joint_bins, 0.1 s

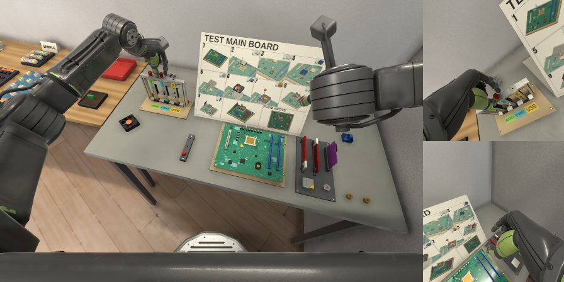R joints 123 48 -117 141 -118 106 -6, 420 -246 273, 56 9 -83, 23 -97 5, 19, tips 15 23 125, 15 70 125, 6 44 74, -10 40 66, -21 39 60. L joints 72 27 -61 61 57 -63 14, 686 188 153, 1 0 -100, -97 25 -1, 0, tips 3 -37 125, 27 -57 125, 7 -44 69, -10 -42 63, -22 -41 56. Torso joints 450. Base. Head 0 56. Camera 95 0 587, 56 0 -83, 0 -100 0

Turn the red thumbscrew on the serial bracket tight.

128 128 128 128 128 128 128 50 128 128 128 128 128 128 128 128 128 128 128 128 128 128 128 128 128 128 128 128 128 128 19 132 129 128 125 127 128 128 128 128 128 128 128 128 128 128 128 128 128 128 128 128
